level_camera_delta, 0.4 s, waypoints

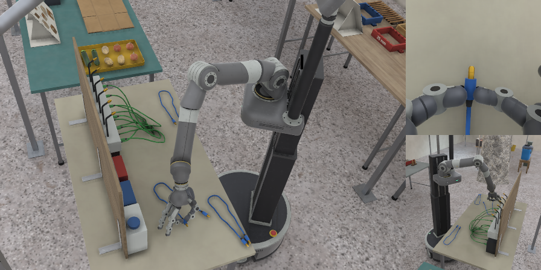R 57 1601 947, 10 89 -44, -86 -14 -50, 7, tips 0 -20 157, 30 94 177, 0 10 161, -30 100 174. Base. Camera 2454, 7 73 68, 100 -9 0

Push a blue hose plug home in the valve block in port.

R465490539495534504493t500511494i500500500m500482488r500494502 B500500500
